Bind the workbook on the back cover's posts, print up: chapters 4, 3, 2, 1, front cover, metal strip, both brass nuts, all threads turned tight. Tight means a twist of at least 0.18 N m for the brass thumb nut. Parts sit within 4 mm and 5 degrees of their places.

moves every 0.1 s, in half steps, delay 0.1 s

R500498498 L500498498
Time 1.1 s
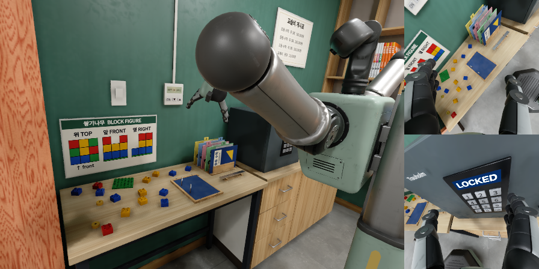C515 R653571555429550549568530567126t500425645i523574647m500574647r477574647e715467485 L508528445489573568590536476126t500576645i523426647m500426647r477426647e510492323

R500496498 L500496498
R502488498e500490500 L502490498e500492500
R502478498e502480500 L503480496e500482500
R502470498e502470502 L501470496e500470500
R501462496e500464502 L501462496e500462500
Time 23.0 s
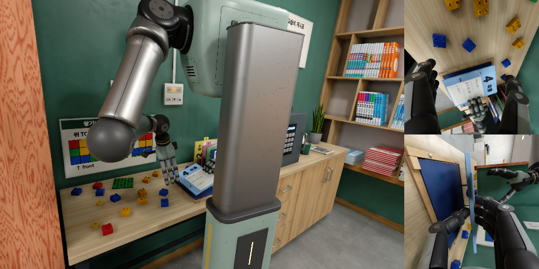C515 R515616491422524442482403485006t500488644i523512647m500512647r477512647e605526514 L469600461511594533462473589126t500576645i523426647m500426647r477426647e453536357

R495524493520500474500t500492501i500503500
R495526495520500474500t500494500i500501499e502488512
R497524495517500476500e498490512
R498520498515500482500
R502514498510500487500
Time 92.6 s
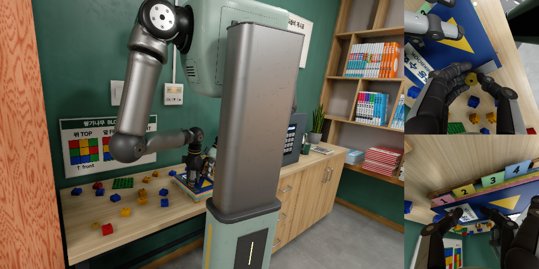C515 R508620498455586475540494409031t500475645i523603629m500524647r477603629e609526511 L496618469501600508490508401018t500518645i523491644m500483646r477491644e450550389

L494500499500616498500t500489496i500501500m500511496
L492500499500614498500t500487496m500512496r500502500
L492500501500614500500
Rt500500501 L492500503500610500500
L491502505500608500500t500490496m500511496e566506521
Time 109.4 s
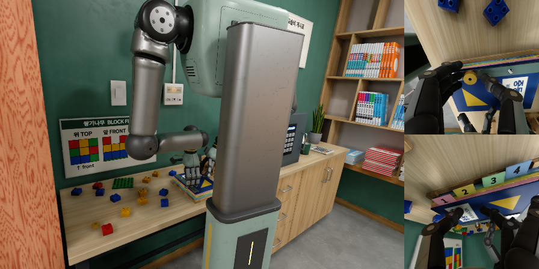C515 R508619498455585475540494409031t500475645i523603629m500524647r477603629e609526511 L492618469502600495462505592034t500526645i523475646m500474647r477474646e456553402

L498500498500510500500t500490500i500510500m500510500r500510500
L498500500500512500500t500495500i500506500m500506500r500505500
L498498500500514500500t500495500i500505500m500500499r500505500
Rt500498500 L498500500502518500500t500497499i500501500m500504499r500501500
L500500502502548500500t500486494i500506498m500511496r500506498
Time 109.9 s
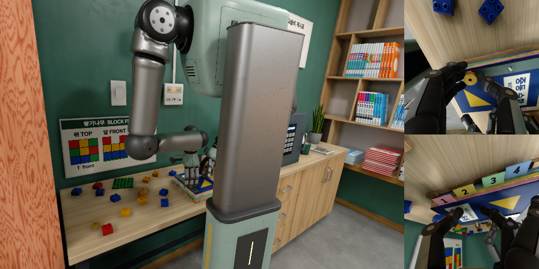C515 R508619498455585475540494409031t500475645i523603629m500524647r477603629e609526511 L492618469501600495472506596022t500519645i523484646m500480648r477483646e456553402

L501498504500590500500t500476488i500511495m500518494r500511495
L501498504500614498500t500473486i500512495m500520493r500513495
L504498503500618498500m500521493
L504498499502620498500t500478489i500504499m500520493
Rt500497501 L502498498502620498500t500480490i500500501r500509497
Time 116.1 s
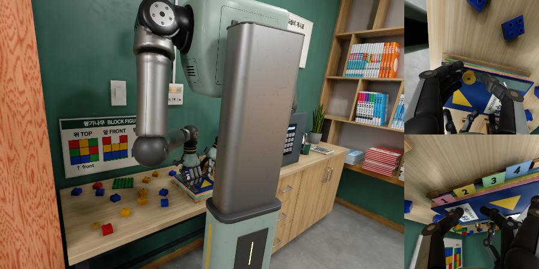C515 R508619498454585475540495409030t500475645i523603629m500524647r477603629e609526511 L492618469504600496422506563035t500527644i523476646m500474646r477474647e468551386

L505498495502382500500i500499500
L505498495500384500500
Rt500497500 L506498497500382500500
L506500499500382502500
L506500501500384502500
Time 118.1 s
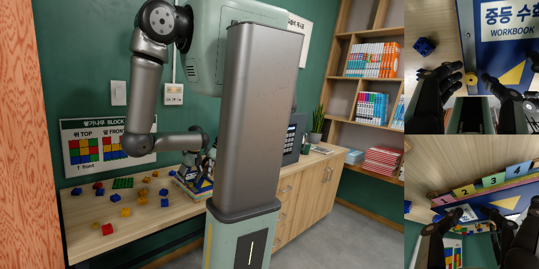C515 R508620498454585475540494409031t500475645i523603629m500524647r477603629e609526511 L493618471496600497582505556035t500527645i523475646m500474646r477474647e452552405

Rt500497502 L497502494500382502500e514502490
L495502493500380502500e514500488
L497500494500382502500e518502488
L499500492500384500500
L497500495500422500500e513502492
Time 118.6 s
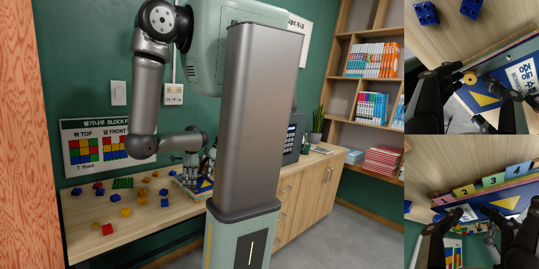C515 R508619498454585475540495409031t500475645i523603629m500524647r477603629e609526511 L493618470501600495486505599037t500529646i523475646m500474646r477474647e456553402

Rt500497501 L497502495498470500500t500499499
hold
hold
L498500498500504500500t500499500m500501500r500502500
L498498500500508500500t500496500i500504500m500504500r500505499
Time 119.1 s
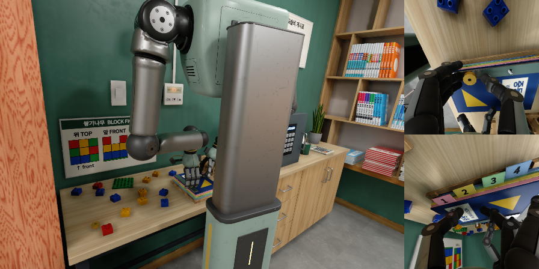C515 R508620498454585475540495409031t500475645i523603629m500524647r477603629e609526511 L492618469502600495462505593035t500527644i523475646m500474646r477474647e458553401

L500498500500512500500t500492500i500507500m500508500r500508499
L500498500500514500500t500490500i500510500m500510500r500511500
L500498500500516500500t500498500i500501500m500501500r500501500
L498498500502524500500t500491496i500503498m500504498r500503498
L500500502502560500500t500482491i500507496m500510495r500507496
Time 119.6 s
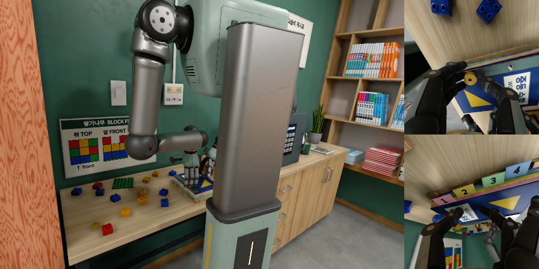C515 R508620498454585475540495409031t500475645i523603629m500524647r477603629e609526511 L492618469501600495475505597023t500519644i523482646m500479647r477483646e456553401

Rt500497500 L501500504500598500500t500474486i500513495m500516494r500513495
L503498505500616498500t500482491i500508497m500513495r500508497
L504498503500620498500t500481491i500505499m500515495r500509497
L504498499502618498500t500481490m500516495r500511496
L502498498502620498500t500477488i500505499m500519493r500514495
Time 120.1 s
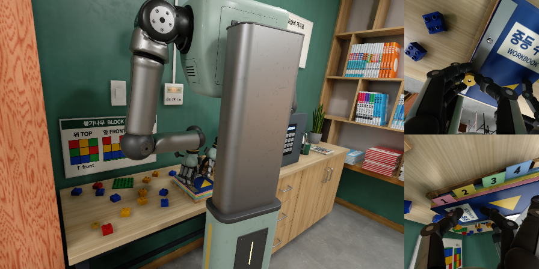C515 R508620498454585475540494409031t500475644i523603629m500524647r477603629e609526511 L493618471496600496564506576016t500514642i523492642m500480646r477485645e454552400

L503498496500618498500m500519494
L501498496500618498500r500514495
L501498494500618500500
L499500494500620500500
Rt500498502 L497500494500618498500
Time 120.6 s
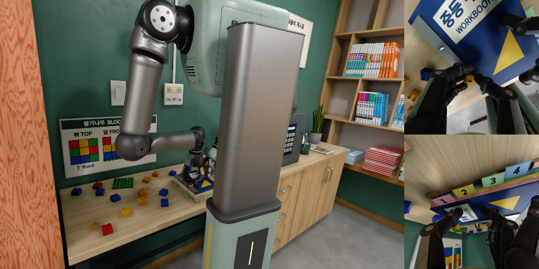C515 R508620498454585475540494409032t500474644i523603629m500524647r477603629e609526511 L495618471495600501597506475015t500514642i523497641m500481646r477486645e451551395

L495500493500618498500
L493500493500618500500
L491500495500620500500
Rt500499501 L488500496500618498500
L486500498502618498500
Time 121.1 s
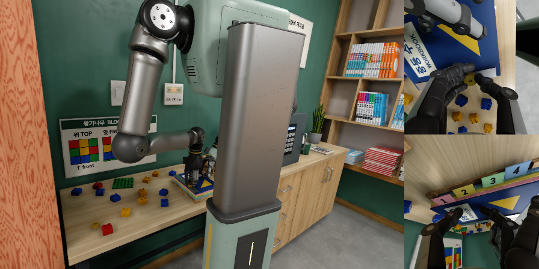C515 R508619498454585475540495409031t500474645i523603629m500524647r477603629e609526511 L496618469499600504520505402015t500514642i523497641m500481646r477486645e452550389

L486500500502620500500
L486500502500618500500
L485500504500616500500
Rt500499500 L485500506500620500500e540508518
L485500510500620500500e545510528
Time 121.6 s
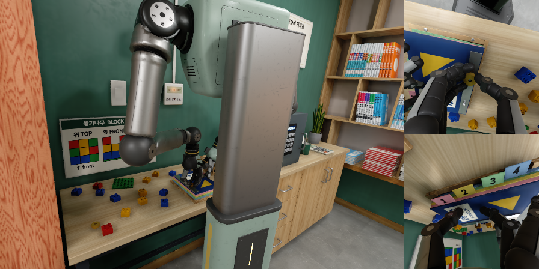C515 R508619498454585475540495409031t500475645i523603629m500524647r477603629e609526511 L495618467504600503421505439015t500514642i523497641m500481647r477486645e459550385

L486500510500618498500t500478489m500520492r500514494e548508533
L488500513500614498500e549508537
L492500513500610500500e544506532
L494500513500610500500e535504523
Rt500499501 L496500514500614500500t500481490m500522491r500516493e524502517
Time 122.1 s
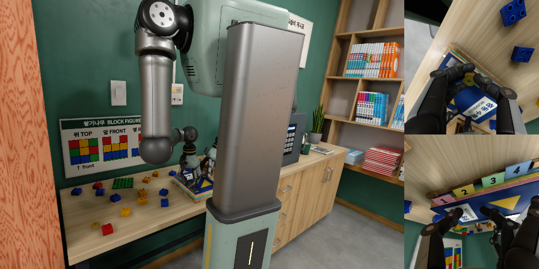C515 R508620498454585475540495409031t500475645i523603629m500524647r477603629e609526511 L492618467505600498409505541015t500512642i523497641m500479647r477485645e470552391

L498500512500614500500e510502514
L499500510500612500500e500502512
Rt500499501 L501500510500616500500t500482491r500518492e496504514
L503500508500618500500e490504515
L503500506500598500500m500519493e488502513
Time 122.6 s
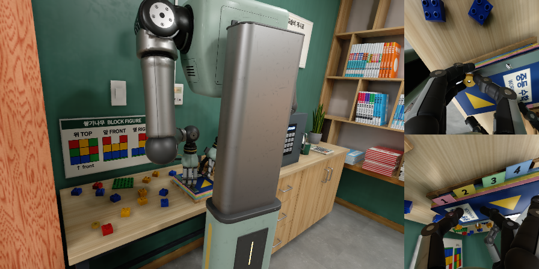C515 R508620498454585475540495409030t500476645i523603629m500524647r477603629e609526511 L492619470500600495493505600012t500511641i523497641m500482646r477484645e474552395

L502500502500566500500
Rt500498501 L502500500500548500500e491502505
R500498498500500500500 L500500498500498500500e500500500
hold
Rt500498501
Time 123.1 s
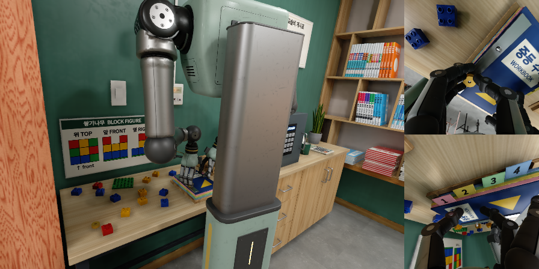C515 R508619498454585475540495409031t500475645i523603629m500524647r477603629e609526511 L492619470498600495529506595011t500512642i523497641m500483646r477484645e472553396

R498500498
Rt500499500 Lt500482491m500516493r500520491
hold
R498502498 L500498498500516500500
L502498498500538500500e490500503
R500504498t500499500 L504500499500550500500
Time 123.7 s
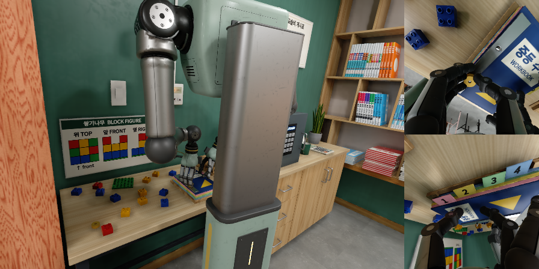C515 R508620498454585475540495409031t500475645i523603629m500524647r477603629e609526511 L492618471498600495537505593011t500512642i523497641m500483646r477484645e473553396

R498506498 L502500498500552498500e488502502
R501498496 L497500495500486500500r500518492e502500498
Lt500485494m500518493r500518492
Lt500482490i500502500m500517494r500514495
Rt500500501
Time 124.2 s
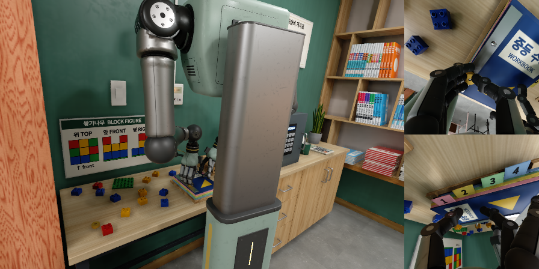C515 R508619498454585475540495409031t500474645i523603629m500524647r477603629e609526511 L493617470498600496544505589008t500509640i523497641m500484645r477487645e472552396

Rt500501500 Lt500481489r500514495
R498500500 L494506497500504502500t500483490i500499500m500515495r500513495
L496506499500520502500t500494497i500491503m500507498r500504498
R498502498t500499500 L496508499498528502500t500512503i500479505m500495500r500492501e481502504
R498504498 L494506499500518502500t500521505i500476505m500489501r500486502e480502499
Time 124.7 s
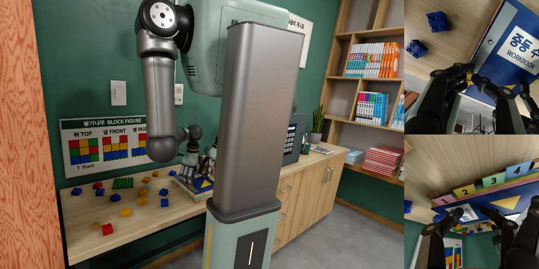C515 R508620498454585475540495409030t500476645i523603629m500524647r477603629e609526511 L493617471497600495553506585008t500508640i523494642m500482646r477486645e473552397

L492506497500508500500t500524505m500489501r500484502
Lt500524504m500492501r500488501
L498498498t500510501m500497500r500496500
Rt500497501 L500494498t500502500
L499488496504498501500t500498500r500501500
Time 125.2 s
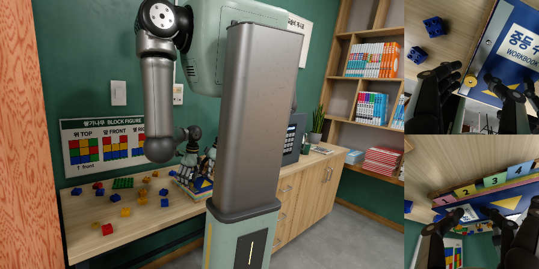C515 R508620498454585475540495409029t500477644i523603629m500524647r477603629e609526511 L492618471497600495558506581043t500532645i523473646m500472647r477471647e472553397

L495476493508492501500t500497500
Rt500496502 L487470488510476499500t500498500
L475478476512448498500
L460490464514422498500
Rt500496501 L449500457515402496500
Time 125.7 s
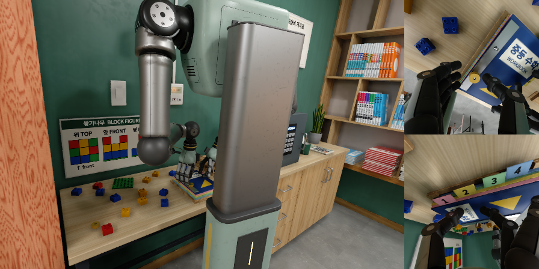C515 R508620498454585475540495409030t500476645i523603629m500524647r477603629e609526511 L489613468497600503532498595041t500530645i523473646m500472646r477472647e469551389

R498504498 L444504454513392492500
Rt500496501 L444506452514386490500
L444506450512384487500
Rt500495501 L444506452512386485500e423440431
L446504452510386485500e456440425
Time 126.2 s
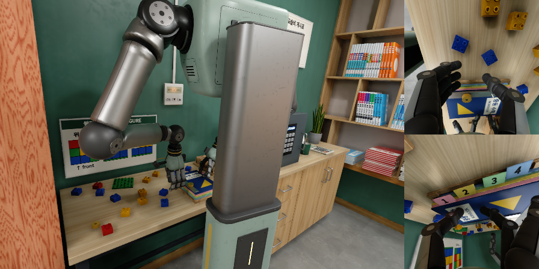C515 R508620498454585475540495409030t500476645i523603629m500524647r477603629e609526511 L473614456498599512435490575041t500530645i523473646m500472646r477472647e440542372

L444504452510384485500e495446421
L444504454510386483500e535456418
L444506454508386483500e559462423
L443504456506388483500e585470437
Rt500495502 L443504456506386483500e614478449
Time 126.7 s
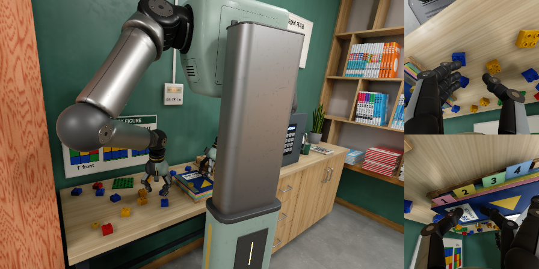C515 R508620498454585475540495409031t500475645i523603629m500524647r477603629e609526511 L458615443498598518403502476041t500530645i523473646m500472646r477472647e443528351

L443504456504388484500e629488469
L442506454502386482500e634498494
L442506454502388482500e625508517
L442506454502386484500e614516538
Rt500496501 L441504456502388484500
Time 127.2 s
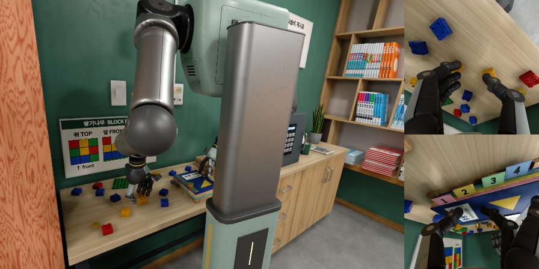C515 R508620498454585475540495409031t500474645i523603629m500524647r477603629e609526511 L442617431495598518475516404041t500530645i523473646m500472646r477472647e477526346

L441504456500388484500
L443504458500390486500
L447506459498394488500
L449504461498398488500e511536566
L449504461497400490500e486530543
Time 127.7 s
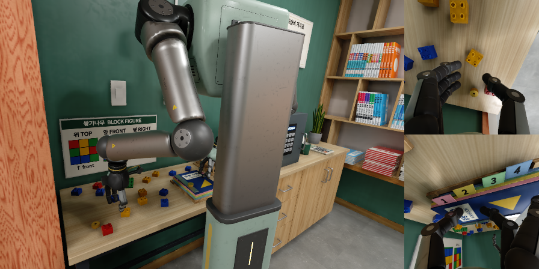C515 R508620498454585475540495409031t500475645i523603629m500524647r477603629e609526511 L428618419494599513571513431041t500530645i523473646m500472646r477472647e497535365

L449504459497400492500e478530539
L453504463497408494500e478528539
L460502470495422495500e482526546
L469502478492440497500
L480502485490456499500e488516531
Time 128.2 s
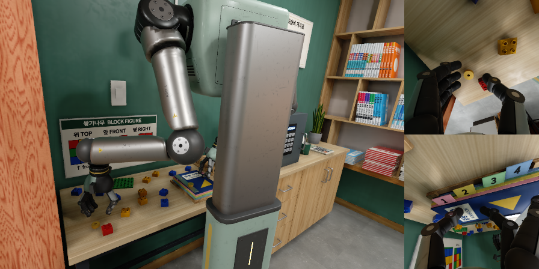C515 R508620498454585475540495409031t500475645i523603629m500524647r477603629e609526511 L416619409494600504600506506041t500530645i523473646m500472646r477472647e493543377

L487500490492474499500e488508511
Le494502501
hold
hold
L503512496
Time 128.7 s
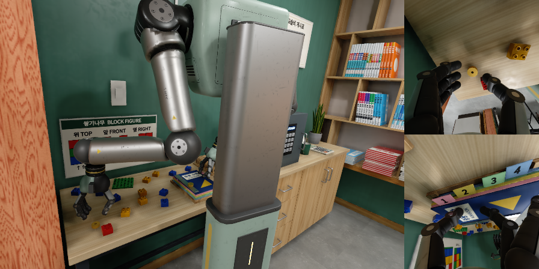C515 R508620498454585475540495409031t500475645i523603629m500524647r477603629e609526511 L414620408494600499597506522041t500530645i523473646m500472646r477472647e491545381

L503524494
L505534493500502500500
L503536494500502500500
L503532494
L502522498
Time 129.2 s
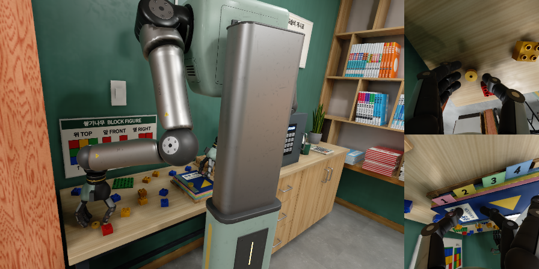C515 R508620498454585475540495409031t500475645i523603629m500524647r477603629e609526511 L414627407495600499598506521041t500530645i523473646m500472646r477472647e489542371

L500514500
L500506500
L500504500500500500500
hold
hold
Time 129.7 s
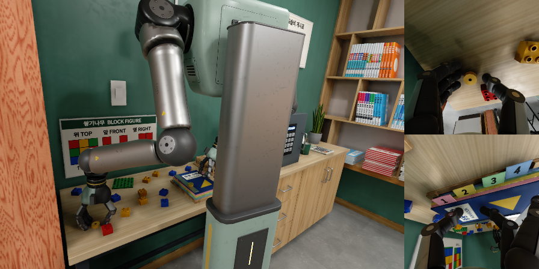C515 R508620498454585475540495409031t500475645i523603629m500524647r477603629e609526511 L414630407495600499598505520040t500529644i523473646m500472646r477472647e487541369

Lt500497500i500503500m500503500r500503500
Lt500494500i500507500m500507500r500507500
Lt500490500i500510500m500510500r500510500
L498504498t500489500i500511500m500511500r500511500
Lt500489500i500505500m500505500r500505500
Lt500496500i500504500m500505500r500505500
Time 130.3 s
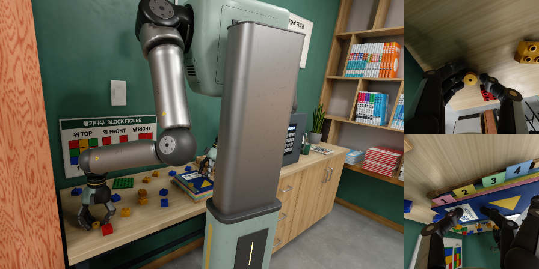C515 R508620498454585475540495409031t500475645i523603629m500524647r477603629e609526511 L415630407495600499598505520026t500524645i523482647m500480647r477481647e487542370

Lt500501500i500501500m500501500r500501500
Lt500489496i500506498m500507498r500506498
Lt500478490i500511495m500513495r500511495
Lt500470485i500515494m500517493r500515494
L498492500t500476487i500510495m500518492r500512495
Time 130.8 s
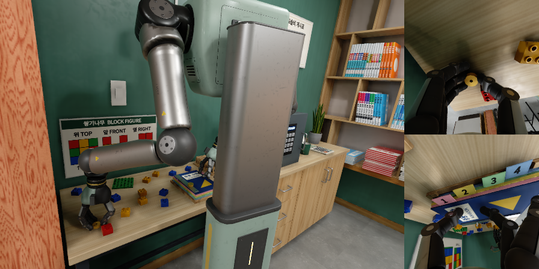C515 R508620498454585475540495409031t500475645i523603629m500524647r477603629e609526511 L415630407495600499598505520017t500517643i523489645m500483647r477488645e487541369

Rt500496501 L500476500t500478489i500506498m500521492r500513495
L511462512500500502500t500485494i500499501m500520493r500511496
L526456530499500506500t500491497i500495503m500517494r500508497
L546458551499500508500t500489496i500496502m500518493r500509497
L561466569501500508500t500487494i500499501m500518493
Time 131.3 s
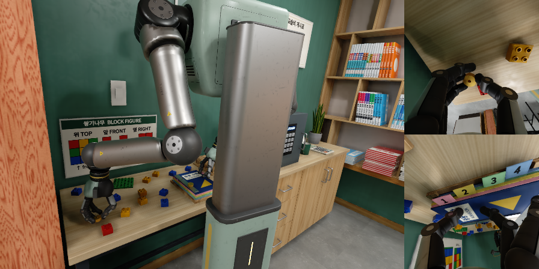C515 R508620498454585475540495409031t500475645i523603629m500524647r477603629e609526511 L417623410493600499598507520016t500515643i523497642m500481647r477487645e492541371

L570476580t500484493i500502500m500519493r500510496
L574486581t500485494i500501500m500518494r500509497
L576492583500494498500t500486495m500517494
L576494583501484496500t500487495i500499500r500508497
L577494585503468494500t500488495m500516494r500507497
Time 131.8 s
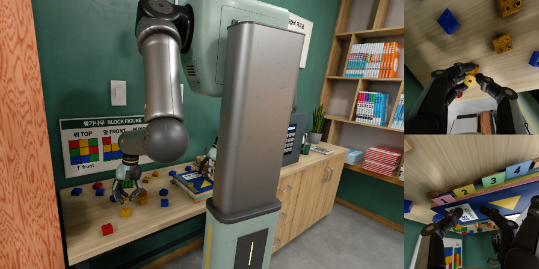C515 R508620498454585475540495409031t500475645i523603629m500524647r477603629e609526511 L435617430489599498597511522016t500516643i523497643m500482647r477488646e480534355

L577492585505448493500t500490496i500498501m500515495r500506498
L575492585503432490500t500491497i500497501m500514495
L575492587501424490500t500492497r500505498
L575492585501422492500i500498501m500513495
L573492585499420494500t500492497r500504499
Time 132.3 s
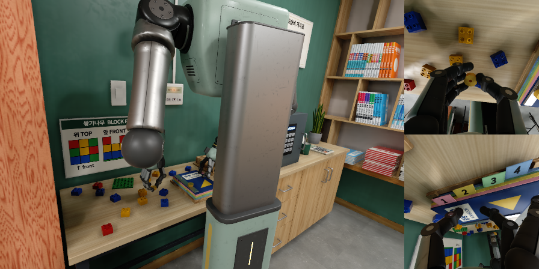C515 R508620498454585475540495409031t500475645i523603629m500524647r477603629e609526511 L456615454497600497574504567016t500517644i523494644m500483647r477488646e468543367

L573492585497420494500i500499501m500512496e496534586
L574490583496422497500
L568490576494428501500e483524597
Rt500497501 L554494560494440503500t500492497e480516590
L540496546495454503500t500493498e481510578
